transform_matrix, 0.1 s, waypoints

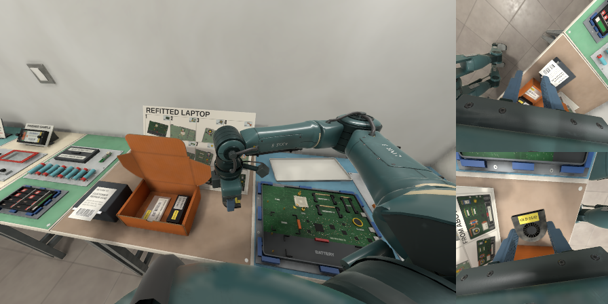R 355 -123 119, 0 -1 -100, -98 22 0, 52. L 400 358 289, 1 0 -100, 100 2 1, 34. Base. Head -20 40. Camera 109 -29 523, 72 -26 -64, -34 -94 0
right matrix: -0.219 -0.976 0.001 0.355 -0.976 0.219 -0.014 -0.123 0.013 -0.004 -1.000 0.119; gripper: 0.052
left matrix: -0.018 1.000 0.008 0.400 1.000 0.018 0.000 0.358 0.000 0.008 -1.000 0.289; gripper: 0.034
base: 0.000 0.000 0.000
head: -0.350 0.699

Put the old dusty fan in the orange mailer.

right matrix: -0.252 -0.968 0.003 0.369 -0.968 0.252 -0.003 -0.048 0.002 -0.004 -1.000 0.120; gripper: 0.048
left matrix: -0.014 1.000 0.008 0.401 1.000 0.014 -0.001 0.358 -0.001 0.008 -1.000 0.290
base: 0.000 0.001 -0.001
head: -0.364 0.697
